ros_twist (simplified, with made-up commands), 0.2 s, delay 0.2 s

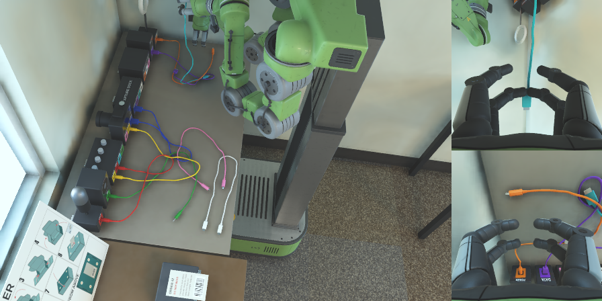R 380 -391 74, 0 0 -100, 0 100 0, 20, tips 18 -18 131, 18 18 131, -18 18 130, -18 -18 130. L 393 -118 486, 62 -65 -44, 72 69 0, 38, tips 19 23 142, 18 -31 146, -18 -7 132, -18 8 132. Base. Camera 206 1019 1337, 0 -57 -82, -99 -11 8

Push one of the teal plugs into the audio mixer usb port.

right_twist: {linear: {x: 0.000, y: 0.000, z: 0.000}, angular: {x: 0.00, y: 0.00, z: 0.00}}
right_gripper: {position: 0.021}
right_thumb: {thumb_x: 0.000, thumb_y: 0.000, thumb_z: 0.000}
right_index: {index_x: 0.000, index_y: 0.000, index_z: 0.000}
right_middle: {middle_x: 0.000, middle_y: 0.000, middle_z: 0.000}
right_ring: {ring_x: 0.000, ring_y: 0.000, ring_z: 0.000}
left_twist: {linear: {x: 0.120, y: 0.200, z: -0.193}, angular: {x: 0.35, y: 0.48, z: 0.51}}
left_gripper: {position: 0.038}
left_thumb: {thumb_x: 0.000, thumb_y: 0.000, thumb_z: 0.000}
left_index: {index_x: 0.000, index_y: 0.000, index_z: 0.000}
left_middle: {middle_x: 0.000, middle_y: 0.000, middle_z: 0.000}
left_ring: {ring_x: 0.000, ring_y: 0.000, ring_z: 0.000}
cmd_vel: {linear: {x: 0.000, y: 0.000}, angular: {z: 0.00}}
